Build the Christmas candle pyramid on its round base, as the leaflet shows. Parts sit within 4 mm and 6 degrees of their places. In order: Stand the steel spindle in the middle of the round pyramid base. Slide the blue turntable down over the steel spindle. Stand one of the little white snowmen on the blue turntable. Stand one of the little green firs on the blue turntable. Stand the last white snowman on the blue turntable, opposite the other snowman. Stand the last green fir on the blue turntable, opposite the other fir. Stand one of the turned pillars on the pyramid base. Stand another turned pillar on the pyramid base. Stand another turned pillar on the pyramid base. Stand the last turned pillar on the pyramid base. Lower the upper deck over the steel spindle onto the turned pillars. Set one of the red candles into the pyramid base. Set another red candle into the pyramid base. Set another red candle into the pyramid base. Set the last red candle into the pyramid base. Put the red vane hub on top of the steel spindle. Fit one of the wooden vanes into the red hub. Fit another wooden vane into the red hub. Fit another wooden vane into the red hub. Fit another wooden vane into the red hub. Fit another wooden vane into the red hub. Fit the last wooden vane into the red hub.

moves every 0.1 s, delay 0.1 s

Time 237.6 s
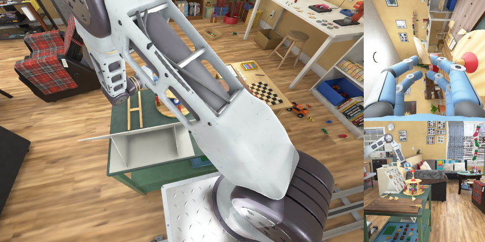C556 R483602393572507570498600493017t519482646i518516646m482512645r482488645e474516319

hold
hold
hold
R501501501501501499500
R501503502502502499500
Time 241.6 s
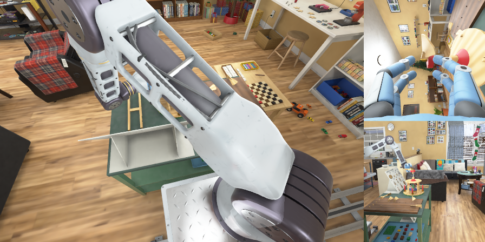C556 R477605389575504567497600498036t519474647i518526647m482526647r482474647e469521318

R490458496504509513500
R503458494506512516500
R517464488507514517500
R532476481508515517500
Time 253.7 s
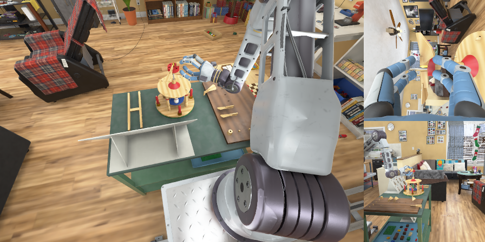C556 R504606403411497545499600504034t518475647i518525647m482526646r482474646e556517350

R521501491499499500500t500502500i500498500m500499500r500501500
R531503489495495501500t500505500i500494500m500496500r500504500
R539506489490490501500t500505500
R546509494483483500500t500505500i500495500m500496500r500504500
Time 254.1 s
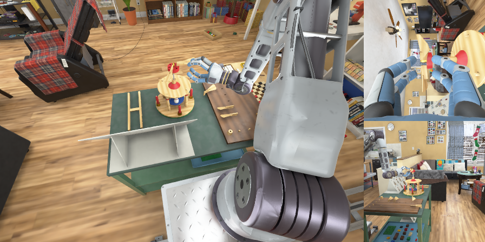C556 R514607399409499540498600498028t518478647i518522647m482524646r482476646e564517349

R549511502477478498500m500496501r500504501
R548514513472477493500t500501500m500499500r500501500
R541516522469478488500t500504499i500493498m500495499r500506499
R528524527468482483500t500501500i500499500m500498500r500502500
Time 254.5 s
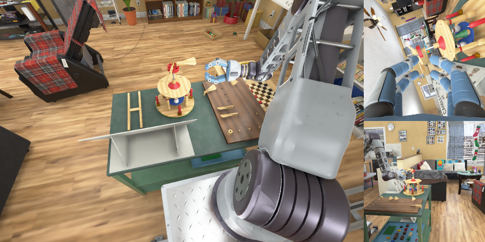C556 R535613401401514508510593464021t518482647i518518647m482520647r482480647e578523348

R515534529469486477500i500501500
R504543528471490472500
R498550527474495469500t500499500
R494552525478501466500
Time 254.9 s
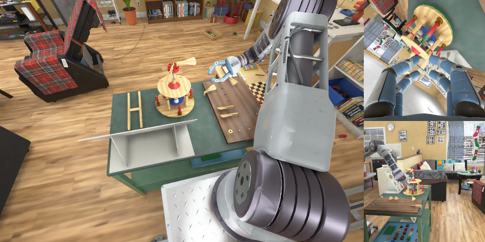C556 R541630412414544476548557433019t518483647i518518647m482518647r482482647e575539356

R493550523482505464500
R493543520486507468500
R494535516491507473500
R496523510495505482500
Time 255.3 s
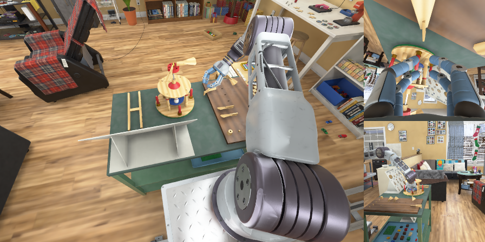C556 R540649420438570466560515421020t518482646i518518647m482518647r482482647e564555363

R497512505497503491500
R499505502499502496500
hold
hold
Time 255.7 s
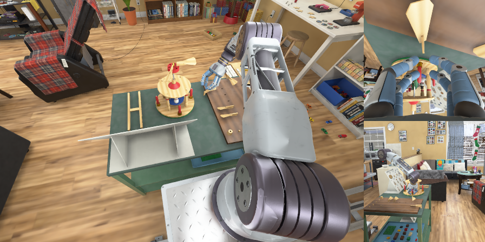C556 R539656423450579465557500418020t518482646i518518647m482518647r482482647e559559364

hold
hold
R500504500500499500500
R499510500
R499516500
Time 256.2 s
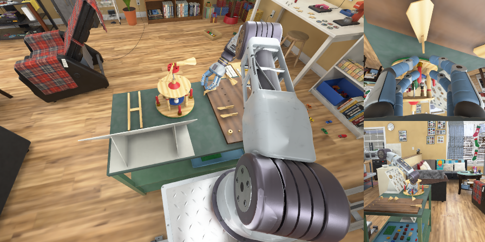C556 R539656423450579465557500418020t518482646i518518647m482518647r482482647e559559364

R500518500t500501500i500498500m500498500r500502500
R500516500t500505500i500495500m500495500r500505500
R500511500m500495500r500505500
R500506500t500501499i500498499m500498499r500502499
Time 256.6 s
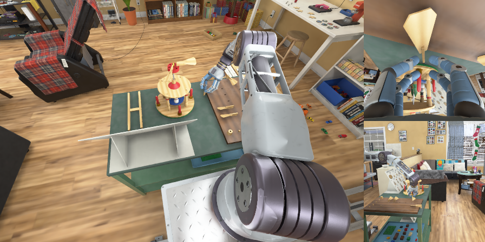C556 R539663423450579464558500418019t518483646i518517647m482518647r482482647e559566365

Rt500504498i500492497m500492497r500508497
Rt500501500i500499500m500498500r500501500
Rt500501500i500498499m500497499r500503499
Rt500505498i500493497m500493497r500507497
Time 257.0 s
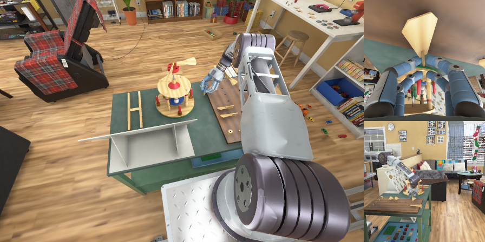C556 R539665423450579464558500418006t518488645i518510645m482510645r482489645e559567365

Rt500501501i500499501m500499501r500501501
Rt500502501i500499502m500499502r500501502
Rt500496501i500505502m500500502r500500502
Rm500497501r500503501
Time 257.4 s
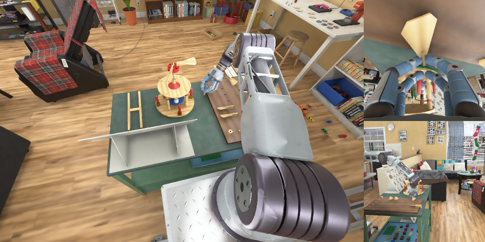C556 R539665423450579464558500418004t518489646i518510646m482509646r482491646e559567365

Rm500495500r500505500
Rt500506498i500491497m500494497r500506497
Rt500501500i500499500m500498499r500502499
Rt500503501i500497501m500498500r500503500
